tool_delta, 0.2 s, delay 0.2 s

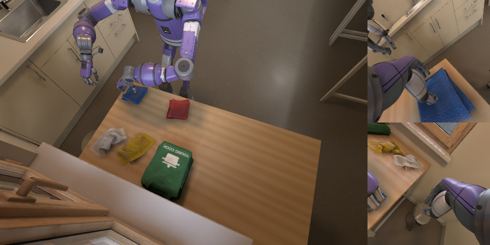R -599 864 716, 0 100 0, -31 0 -95, 12, tips 15 33 124, 21 60 125, 4 60 125, -13 61 122. L -419 952 710, 5 100 -3, 90 -6 -43, 61, tips 15 -9 124, 21 -85 125, 4 -85 125, -12 -85 121. Base. Camera 1816, -7 90 44, 100 8 0

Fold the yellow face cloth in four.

R500500500500500500501t501500500i500500500m500500500 L500495481507500500501t500500500i500500500m500500500r500500500 B500500500
